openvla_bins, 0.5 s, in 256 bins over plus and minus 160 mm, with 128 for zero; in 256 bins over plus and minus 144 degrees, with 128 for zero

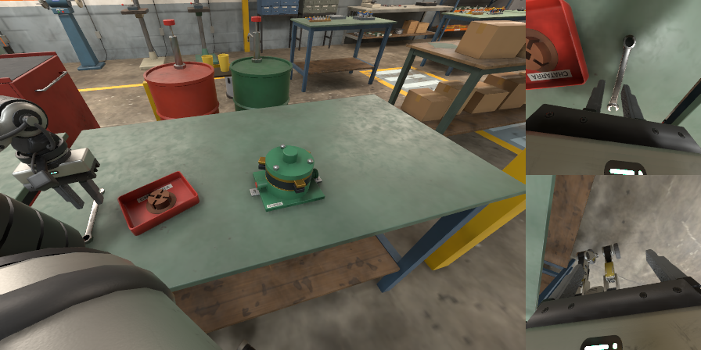R 347 118 173, 0 73 68, 83 38 -41, 110. L -400 58 482, 1 73 69, -94 24 -24, 30. Base. Head 34 43. Camera 1271, 0 -73 -68

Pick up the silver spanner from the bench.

128 128 128 128 128 128 255 120 136 133 128 128 128 69 128 128 128 128 128
